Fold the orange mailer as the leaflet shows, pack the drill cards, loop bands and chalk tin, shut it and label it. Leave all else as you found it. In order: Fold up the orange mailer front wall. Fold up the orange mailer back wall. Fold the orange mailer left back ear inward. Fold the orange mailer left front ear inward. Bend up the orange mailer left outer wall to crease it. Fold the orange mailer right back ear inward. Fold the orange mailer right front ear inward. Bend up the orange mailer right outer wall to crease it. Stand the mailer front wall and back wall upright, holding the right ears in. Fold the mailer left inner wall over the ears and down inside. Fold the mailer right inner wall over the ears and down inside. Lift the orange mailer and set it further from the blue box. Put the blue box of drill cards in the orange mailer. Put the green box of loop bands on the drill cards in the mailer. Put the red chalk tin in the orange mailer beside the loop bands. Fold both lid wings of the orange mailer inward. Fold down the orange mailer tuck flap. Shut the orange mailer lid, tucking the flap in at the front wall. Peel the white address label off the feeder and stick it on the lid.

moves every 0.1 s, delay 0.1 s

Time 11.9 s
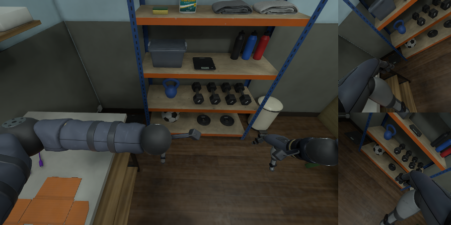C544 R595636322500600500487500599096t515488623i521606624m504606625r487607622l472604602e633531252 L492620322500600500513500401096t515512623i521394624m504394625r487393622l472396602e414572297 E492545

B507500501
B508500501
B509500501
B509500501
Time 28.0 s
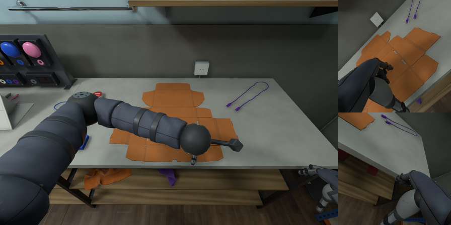C545 R621636287500600500518500598096t515488623i521606624m504606625r487607622l472604602e635536205 L523620320500600500482500402071t515512623i515396624m506457575r490460566l479461559e441572321 E510545

Re500512492
Re500510492
Re500509493
Re500507493
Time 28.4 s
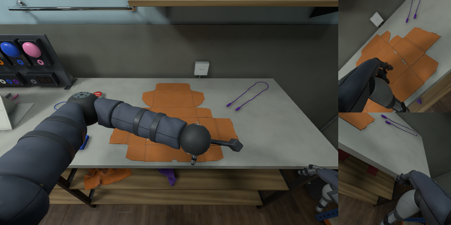C545 R620636287500600500518500598096t515488623i521606624m504606625r487607622l472604602e635540201 L523620320500600500482500402071t515512623i515396624m506457575r490460566l479461559e441572320 E510545

Re500508493
Re499510494
hold
Re499509495
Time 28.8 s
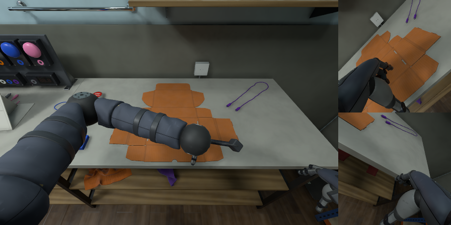C545 R621636287500600500518500598096t515488623i521606624m504606625r487607622l472604602e635544198 L523620320500600500482500402071t515512623i515396624m506457575r490460566l479461559e441571321 E510545

Re499510494
Re500508494
Re499509496
hold
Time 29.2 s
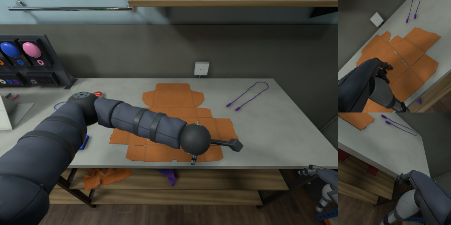C545 R620636287500600500518500598096t515488623i521606624m504606625r487607622l472604602e634548196 L523621320500600500482500402071t515512623i515396624m506457575r490460566l479461559e441572321 E510545

Re499509494 Le499501500
hold
hold
hold
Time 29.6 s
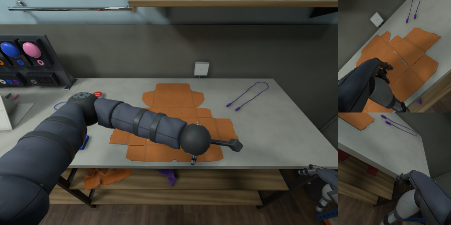C545 R621636287500600500518500598096t515488623i521606624m504606625r487607622l472604602e634551194 L523620320500600500482500402071t515512623i515396624m506457575r490460566l479461559e441572320 E510545

hold
R486493518499499500500t500505501i500495501m500494500r500494500l500496502 L483501511499499500500t500495501i500505501
R473487536498498500500t500512501i500488501m500488500r500488500l500491505 L466502522498498500500t500490501
R467486545497497500500t500512501i500486501m500488500r500488500l500493504 L459503528498497500500t500492501i500504500e454494494
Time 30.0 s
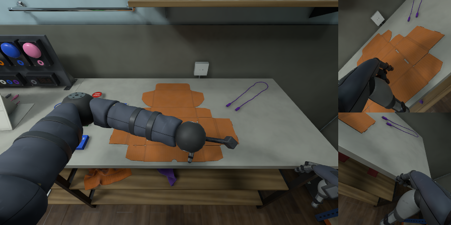C545 R616634293500600499517501599096t515491624i521602625m504602625r488603622l472602604e634552197 L518621323500600499483499402065t515509624i515401626m506457575r490460566l479461559e438572321 E510545

R467489546497497500500t500512500i500489500m500488500r500488500l501494503 L459503528498497500500e456492492
R468491545497497500500t500508500m500493500r500494500l501492503 L460502526498497500500e457493489
R469494544497498500500t500511500i500495500m500497500r500494500l500493502 L461502526498497500500e459494487
R469494545497498500500t500503500i500498500m500497500r500497500l500498501 L460502526498498500500e462494485
